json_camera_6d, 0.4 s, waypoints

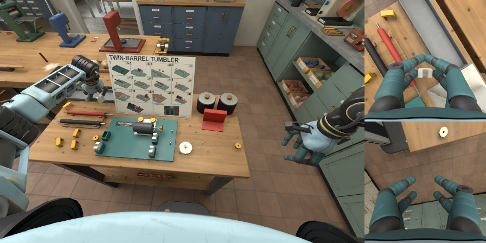R 361 97 432, 0 58 81, 29 -78 56, 35, tips 19 -26 131, 19 26 131, -19 26 131, -19 -26 131. L -450 -143 694, -38 28 88, 59 -66 47, 0, tips 18 6 130, 19 -8 130, -19 -22 131, -19 22 131. Base. Camera 583, 0 -58 -81
{"right": {"position": [0.361, 0.097, 0.432], "rotation": [-0.958, -0.235, 0.167, 0.288, -0.779, 0.557], "gripper": 0.035, "thumb": [0.019, -0.026, 0.131], "index": [0.019, 0.026, 0.131], "middle": [-0.019, 0.026, 0.131], "ring": [-0.019, -0.026, 0.131]}, "left": {"position": [-0.450, -0.143, 0.694], "rotation": [-0.711, -0.698, -0.086, 0.589, -0.658, 0.469], "gripper": 0.000, "thumb": [0.018, 0.006, 0.130], "index": [0.019, -0.008, 0.130], "middle": [-0.019, -0.022, 0.131], "ring": [-0.019, 0.022, 0.131]}, "base": [0.000, 0.000, 0.000]}

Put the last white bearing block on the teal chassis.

{"right": {"position": [0.361, 0.097, 0.432], "rotation": [-0.958, -0.235, 0.167, 0.288, -0.779, 0.557], "gripper": 0.035, "thumb": [0.019, -0.025, 0.131], "index": [0.019, 0.026, 0.131], "middle": [-0.019, 0.026, 0.131], "ring": [-0.019, -0.026, 0.131]}, "left": {"position": [-0.436, -0.124, 0.649], "rotation": [-0.777, -0.616, -0.131, 0.478, -0.713, 0.513], "gripper": 0.000, "thumb": [0.018, 0.004, 0.130], "index": [0.019, -0.005, 0.129], "middle": [-0.019, -0.017, 0.129], "ring": [-0.019, 0.017, 0.129]}, "base": [0.000, 0.000, 0.000]}
